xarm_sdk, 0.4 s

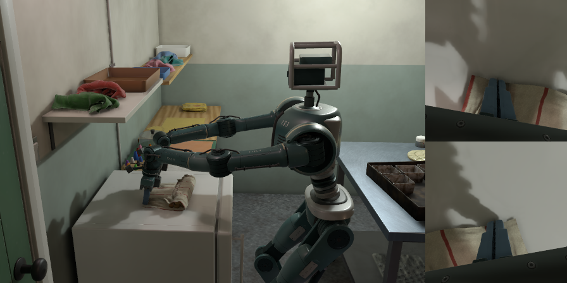R 662 -65 15, 20 1 -98, 1 -100 0, 2. L 661 99 15, 19 0 -98, 0 -100 0, 2. Base. Camera 280 1583 773, 7 -95 -32, -100 -8 0
right.set_servo_cartesian([662.5, -65.0, 14.9, -179.7, -11.5, 0.8])
right.set_gripper_position(12)
left.set_servo_cartesian([661.2, 99.5, 14.8, -180.0, -11.2, 0.1])
left.set_gripper_position(12)
base.move(0.0, 0.0, 0.0)

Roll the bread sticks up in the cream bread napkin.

right.set_servo_cartesian([655.9, -64.4, 21.6, -179.5, -12.2, 0.3])
right.set_gripper_position(0)
left.set_servo_cartesian([658.1, 100.7, 22.7, -180.3, -11.7, 0.0])
left.set_gripper_position(0)
